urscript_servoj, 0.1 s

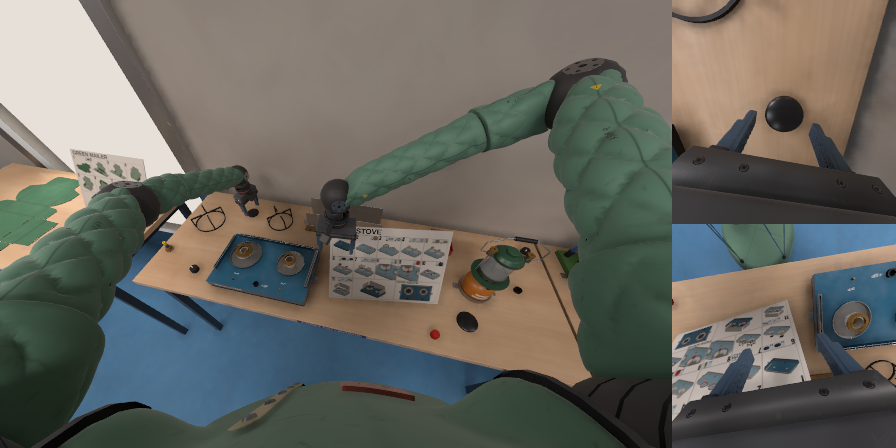R joints 98 30 -121 124 -95 62 -77, 555 -32 266, -8 2 -100, 20 98 0, 88. L joints 72 27 -107 42 99 -61 -104, 988 373 39, 0 -1 -100, 87 -49 0, 74. Torso joints 884. Base. Head -4 49. Camera 146 -3 860, 65 -5 -76, -7 -100 0
servoj([1.7139, 0.5237, -2.1083, 2.1592, -1.6555, 1.0900, -1.3379]) # right
rq_move(51) # right
servoj([1.2636, 0.4680, -1.8753, 0.7323, 1.7194, -1.0583, -1.8097]) # left
rq_move(83) # left
set_torso([0.884])
set_base([0.000, 0.000, 0.0000])
set_head([-0.0677, 0.8476])

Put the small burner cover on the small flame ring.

servoj([1.7119, 0.6367, -2.1786, 2.2376, -1.7529, 1.0731, -1.3375]) # right
servoj([1.2594, 0.4656, -1.8742, 0.7263, 1.7204, -1.0566, -1.8142]) # left
set_torso([0.886])
set_base([0.000, 0.000, 0.0005])
